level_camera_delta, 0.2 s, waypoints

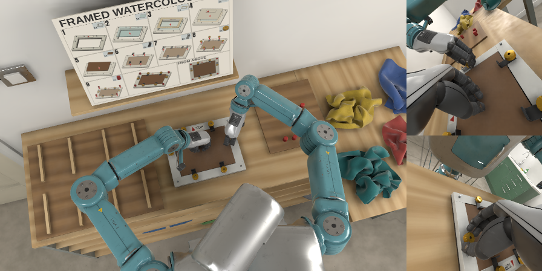R 107 1302 492, 0 100 0, -46 0 -89, 22, tips 15 28 124, 24 65 126, 6 65 125. L -14 1306 449, 0 100 0, -87 0 -50, 5, tips 16 -37 124, 24 -57 125, 6 -57 125. Base. Camera 2159, 0 93 36, 100 0 0

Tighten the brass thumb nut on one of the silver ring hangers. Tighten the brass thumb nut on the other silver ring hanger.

R499501502500501500501t500500500i500500500m500500499 L499510499499500500502t498501500i500501500m500499501 B500500500
